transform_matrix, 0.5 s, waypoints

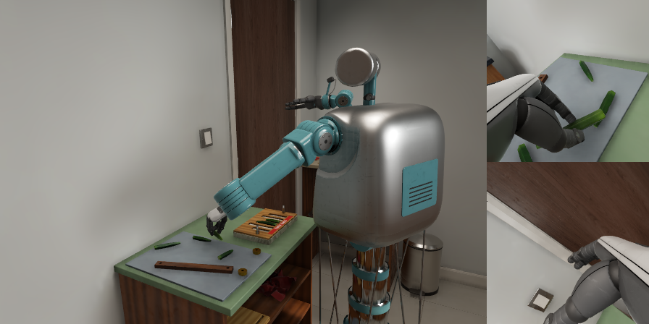R 463 -28 507, 37 93 -3, 90 -37 -23, 96, tips 15 -12 123, 21 106 124, 4 106 125. L 368 428 62, 34 0 -94, -2 -100 -1, 5, tips 15 -32 125, 16 -59 126, 6 -44 69. Base. Camera -719 957 615, 83 -51 -23, -53 -85 -4
right matrix: 0.223 0.900 0.374 0.463 -0.056 -0.372 0.927 -0.028 0.973 -0.228 -0.033 0.507; gripper: 0.096; thumb: 0.015 -0.012 0.123; index: 0.021 0.106 0.124; middle: 0.004 0.106 0.125
left matrix: 0.940 -0.024 0.339 0.368 -0.024 -1.000 -0.003 0.428 0.339 -0.005 -0.941 0.062; gripper: 0.005; thumb: 0.015 -0.032 0.125; index: 0.016 -0.059 0.126; middle: 0.006 -0.044 0.069
base: 0.000 0.000 0.000

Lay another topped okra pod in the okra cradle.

right matrix: 0.224 0.899 0.378 0.463 -0.056 -0.375 0.925 -0.028 0.973 -0.228 -0.033 0.507
left matrix: 0.859 -0.406 0.312 0.367 -0.383 -0.914 -0.135 0.397 0.340 -0.004 -0.940 0.071; gripper: 0.000; thumb: 0.016 -0.037 0.124; index: 0.016 -0.054 0.125; middle: 0.006 -0.044 0.068
base: -0.001 0.000 0.000
